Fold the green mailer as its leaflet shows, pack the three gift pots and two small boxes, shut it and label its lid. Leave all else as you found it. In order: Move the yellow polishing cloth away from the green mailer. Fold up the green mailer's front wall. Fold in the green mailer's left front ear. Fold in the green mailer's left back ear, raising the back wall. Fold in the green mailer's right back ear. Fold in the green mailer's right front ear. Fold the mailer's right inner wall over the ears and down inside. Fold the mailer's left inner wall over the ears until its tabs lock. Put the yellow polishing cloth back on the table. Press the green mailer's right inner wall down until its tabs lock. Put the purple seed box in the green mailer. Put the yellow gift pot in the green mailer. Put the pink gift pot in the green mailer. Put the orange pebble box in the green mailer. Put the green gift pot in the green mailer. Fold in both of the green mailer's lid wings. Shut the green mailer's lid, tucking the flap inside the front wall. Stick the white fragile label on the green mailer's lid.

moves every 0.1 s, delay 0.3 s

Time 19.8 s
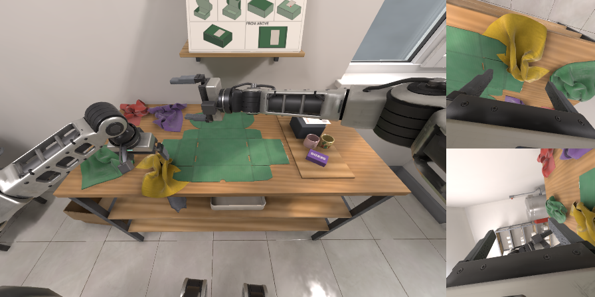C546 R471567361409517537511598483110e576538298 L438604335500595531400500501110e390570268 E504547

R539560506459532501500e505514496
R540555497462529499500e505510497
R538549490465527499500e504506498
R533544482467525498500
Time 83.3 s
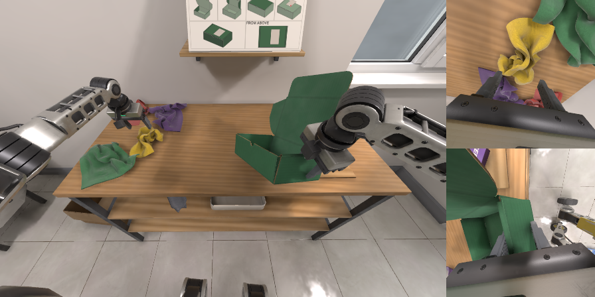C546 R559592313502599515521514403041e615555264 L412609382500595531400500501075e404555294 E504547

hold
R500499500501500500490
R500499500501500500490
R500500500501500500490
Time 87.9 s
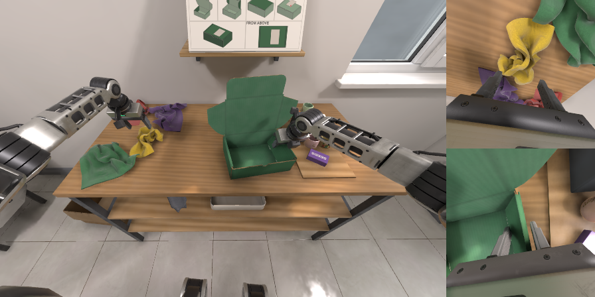C546 R562622366493591542599500516040e598561279 L412609382500595531400500501075e404555294 E504547

R500471500
R500468500
R500468500
R500480500
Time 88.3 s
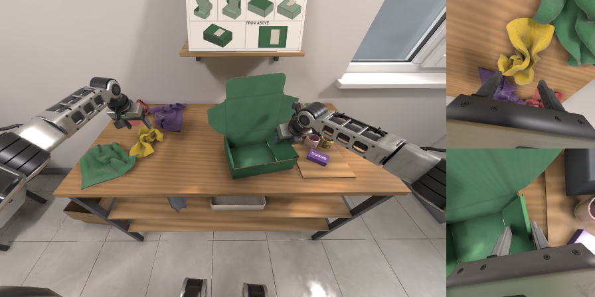C546 R563614366493591542599500516040e600557279 L412609382500595531400500501075e404555294 E504547

R499493500
hold
hold
hold
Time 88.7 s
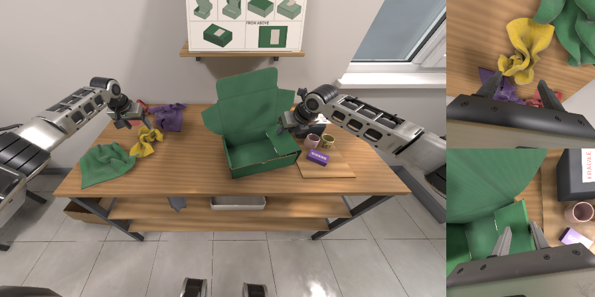C546 R563603366493591542599500516040e601554280 L412609382500595531400500501075e404555294 E504547

hold
L499518500
L498534501
L499540501
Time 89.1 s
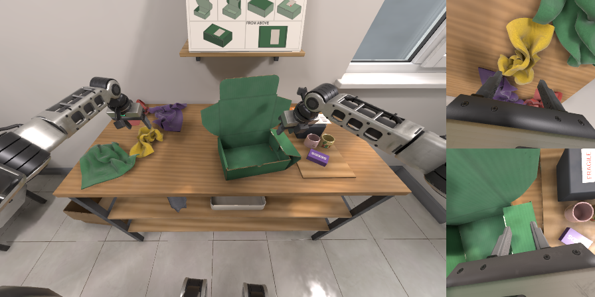C546 R562603366493591542599500516040e601554280 L412609382500595531400500501075e404555294 E504547

L499534501
L499530500
L499524500
L500514500
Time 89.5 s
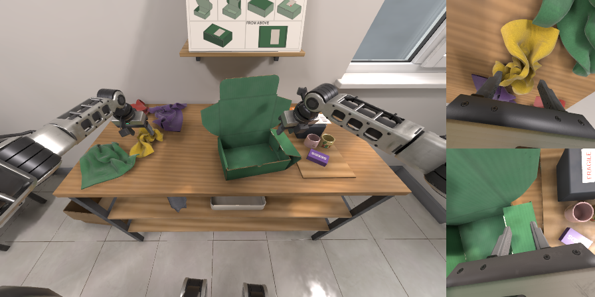C546 R562603366493591542599500516040e601554280 L412624383500595531400500501075e409560294 E504547

L500505500
hold
L500500500500500500490
L500500500500500500490
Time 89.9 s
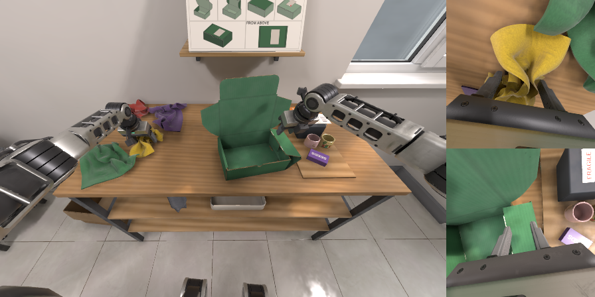C546 R562603366493591542599500516040e601554280 L411630383500595531400500501075e412562295 E504547

L500500500500500500490
L500500500500500500490
L500500500500500500490
L500500500500500500490
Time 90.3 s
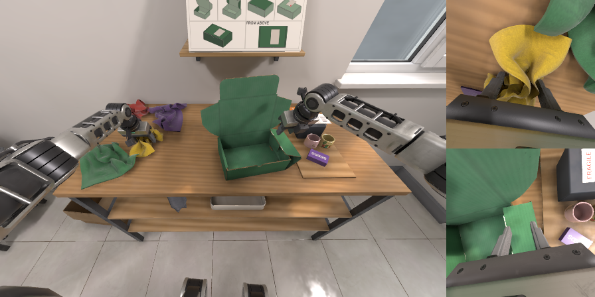C546 R562603366493591542599500516040e601554280 L411630383500595531400500501056e412562295 E504547

L500500500500500500490
L500500500500500500490
L500500500500500500490
L500500500500500500490
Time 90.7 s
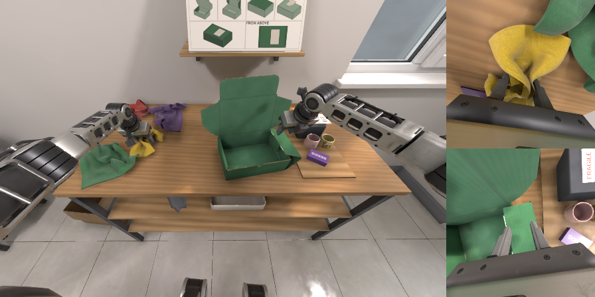C546 R562603366493591542599500516040e601554280 L411630383500595531400500501036e412562295 E504547

L500500500500500500490
L500500500500500500490
L500500500500500500492
L500500500500500500492
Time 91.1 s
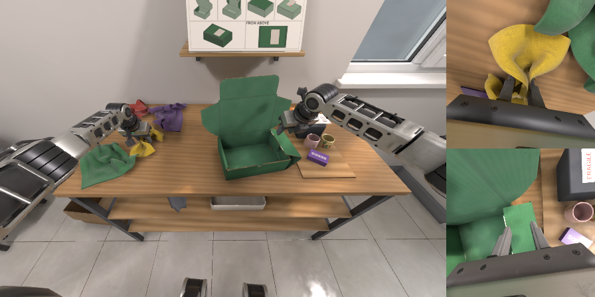C546 R562603366493591542599500516040e601554280 L411630383500595531400500501017e412562295 E504547

hold
L500500500500500500495
hold
hold
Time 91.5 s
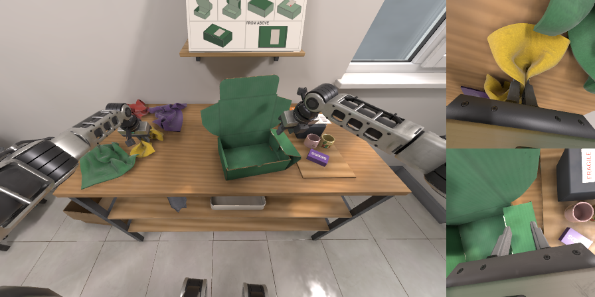C546 R562603366493591542599500516040e601554280 L411630383500595531400500501006e412562295 E504547

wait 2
L500498500
L501486500
L501472499
L502462496
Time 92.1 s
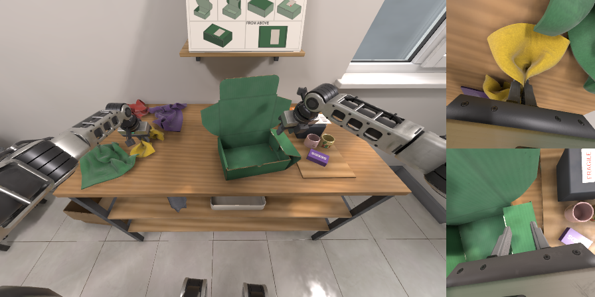C546 R562603366493591542599500516040e601554280 L411630383500595531400500501004e412562295 E504547

L504457493e478486492
L507452490e478483491
L508450488
L509449487
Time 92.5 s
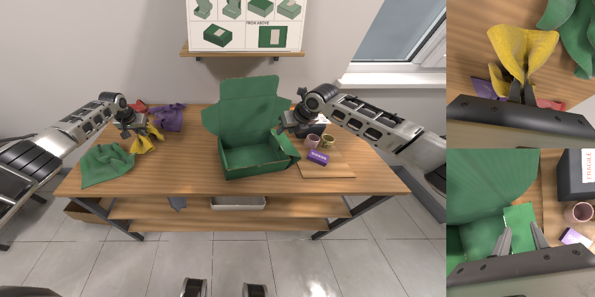C546 R562603366493591542599500516040e601554280 L412615381500595531400500501004e404558292 E504547

L508452488
L505470492
L502489497
hold
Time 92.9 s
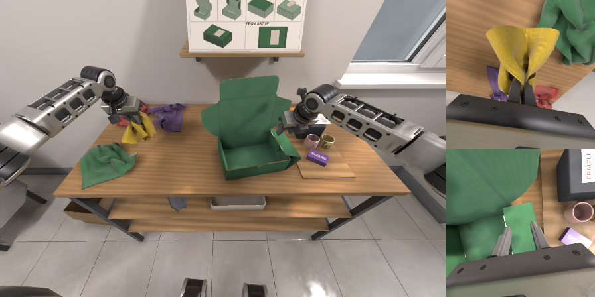C546 R562604366493591542599500516040e601554280 L416594376500595531400500501004e397552289 E504547

hold
hold
hold
hold
